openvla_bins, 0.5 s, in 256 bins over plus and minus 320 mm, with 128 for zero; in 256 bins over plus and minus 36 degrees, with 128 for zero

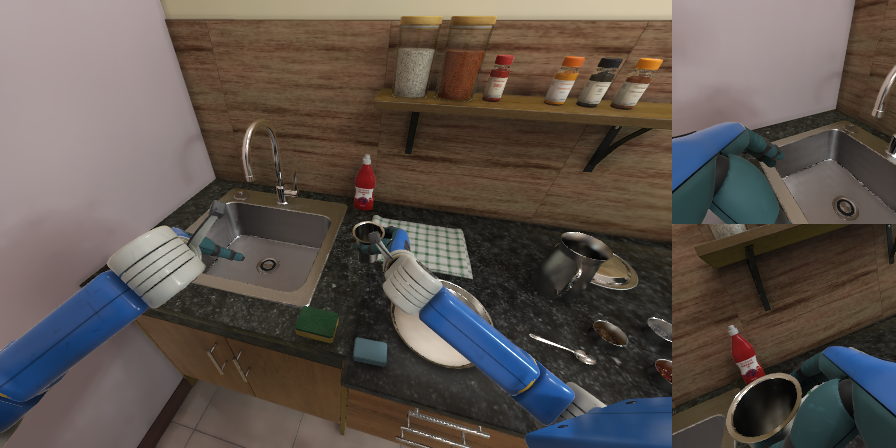R 84 40 630, -58 -1 82, 75 -41 52, 56, tips 16 8 125, 21 79 126, 5 80 125. L -242 49 515, 26 21 94, 92 25 -31, 96, tips 15 12 123, 21 -104 125, 4 -106 125. Base. Head -9 38. Camera 1420, 0 -78 -62

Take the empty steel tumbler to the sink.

119 130 130 124 126 128 109 128 128 128 128 128 128 128 128 128 128 128 128 128 128 128 255 128 128 128 128 128 128 128 128 128 128 128 128 128 128
